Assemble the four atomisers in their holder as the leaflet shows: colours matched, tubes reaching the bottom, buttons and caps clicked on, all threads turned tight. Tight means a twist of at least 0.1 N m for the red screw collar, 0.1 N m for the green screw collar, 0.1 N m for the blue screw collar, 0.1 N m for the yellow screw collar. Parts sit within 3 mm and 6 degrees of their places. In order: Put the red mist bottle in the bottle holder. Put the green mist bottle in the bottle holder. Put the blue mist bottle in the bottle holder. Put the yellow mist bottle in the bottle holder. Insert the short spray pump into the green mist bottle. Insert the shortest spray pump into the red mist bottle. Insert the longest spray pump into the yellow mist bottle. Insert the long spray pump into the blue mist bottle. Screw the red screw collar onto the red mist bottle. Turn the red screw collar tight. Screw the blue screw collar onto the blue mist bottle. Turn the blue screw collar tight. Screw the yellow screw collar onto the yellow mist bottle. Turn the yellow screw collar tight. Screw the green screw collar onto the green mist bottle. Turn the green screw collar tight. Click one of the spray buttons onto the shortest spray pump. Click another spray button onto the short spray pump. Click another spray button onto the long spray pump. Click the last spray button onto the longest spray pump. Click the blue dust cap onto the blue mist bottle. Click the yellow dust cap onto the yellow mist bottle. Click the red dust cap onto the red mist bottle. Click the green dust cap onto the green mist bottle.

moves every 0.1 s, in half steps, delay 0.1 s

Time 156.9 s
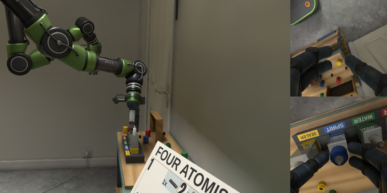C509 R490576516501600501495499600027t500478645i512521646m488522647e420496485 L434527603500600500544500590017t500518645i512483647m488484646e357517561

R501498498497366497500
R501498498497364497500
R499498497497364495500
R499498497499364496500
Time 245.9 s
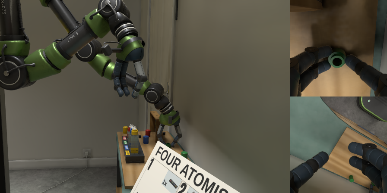C509 R490528440500600500431500572028t500477645i512522646m488522647e404517455 L528599539500600500600500497018t500518646i512482647m488482647e437499554

L496488501498496499500i500505498
L494468500498490499500t500496499i500505499
L484448499500480500500
L466434495500472500500
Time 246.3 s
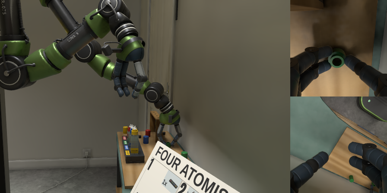C509 R490528440500600500431500572028t500477645i512522646m488522647e404517455 L528598539500600500600500498017t500517645i512483647m488483646e435501554

L447430493500464500500
L432434490500458500500t500495498
L424438488500456500500t500494498i500506498m500503499
L418440486500456500500
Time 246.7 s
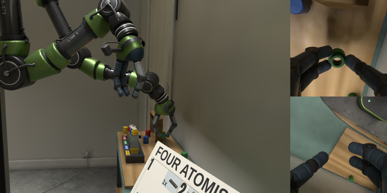C509 R490528440500600500431500572028t500477645i512522646m488522647e404517455 L523588538500600499599500515017t500517646i512483647m488483646e422508555

L418442486502456501500
L418442486501456503500
L418442486501456503500
L418442486499456502500
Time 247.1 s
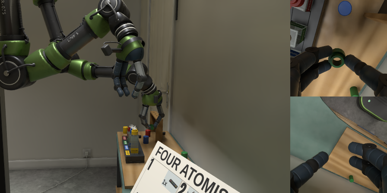C509 R490528440500600500431500572028t500477645i512522646m488522647e404517455 L507576535501600500590499544017t500517645i512483647m488483646e409513555

L418448486499456502500
L420458487499458502500
L432482488501464503500
L456510494501472503500
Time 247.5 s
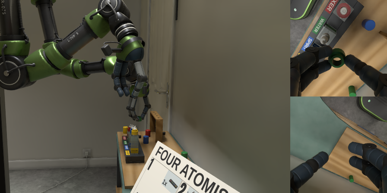C509 R490528440500600500431500572028t500477645i512522646m488522647e404517455 L495568533501600499578500563017t500517645i512483647m488483646e401515557

L476526496501482503500
Lt500496499i500505499m500502500
L496508499500496500500
Li500505498
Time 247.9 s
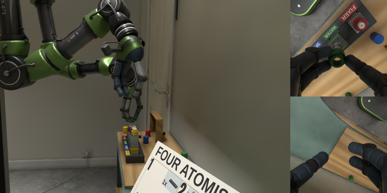C509 R490528440500600500431500572028t500477645i512522646m488522647e404517455 L488569531500600500567500575017t500517645i512483647m488483646e399516557

L497500501m500502499
hold
hold
L502502501501500503500
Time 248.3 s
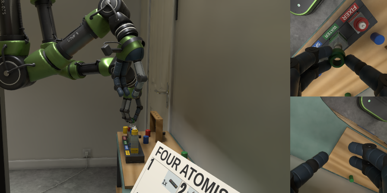C509 R490528440500600500431500572028t500477645i512522646m488522647e404517455 L488570531500600500566500575017t500517646i512483647m488483647e399516557

L502506501501500504500
L503510499
L500516500
L497522501
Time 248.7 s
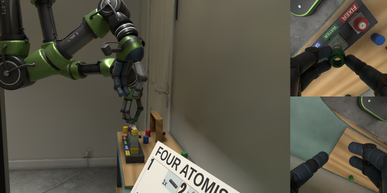C509 R490528440500600500431500572028t500477645i512522646m488522647e404517455 L489571531498600500566501575017t500517646i512483647m488483646e400515556

L497524501
L497526501
L497526501
L497522501
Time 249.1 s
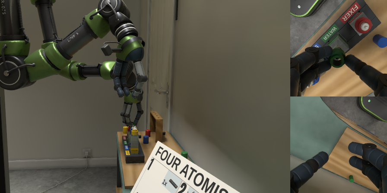C509 R490528440500600500431500572028t500477645i512522646m488522647e404517455 L489575531498600500566501575017t500517646i512483647m488483646e401515556

L497518501
L497512501
hold
hold
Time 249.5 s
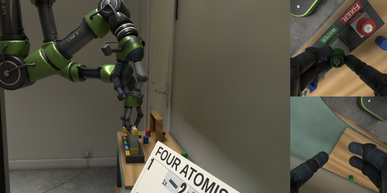C509 R490528440500600500431500572028t500477645i512522646m488522647e404517455 L489578531498600500566501575017t500517646i512483647m488483646e401515556

hold
hold
Lt500495498
L498500499500508500500
L498500499501524498500
